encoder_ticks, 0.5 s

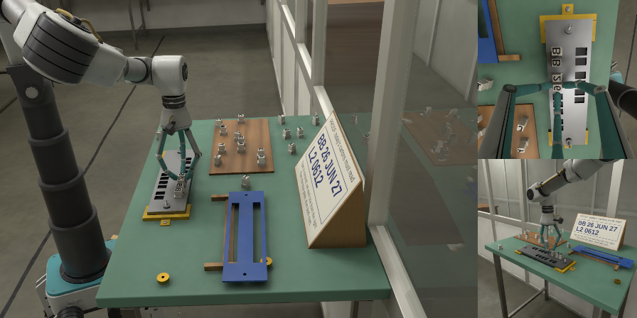R joints 64 74 -104 132 57 -71 -63, 349 -333 40, -3 -5 -100, -62 78 -2, 20, tips 0 -19 198, 16 9 199, -10 6 197. Torso joints 523. Base. Camera 188 -1366 680, 26 82 -50, 94 -33 -5
2775,2895,869,3547,2698,1242,1326,20,0,-19,198,16,9,199,-10,6,197,523,0,0,2048

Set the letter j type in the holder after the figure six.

2793,2904,883,3566,2722,1220,1311,30,0,-22,200,19,11,199,-19,11,200,523,0,0,2048
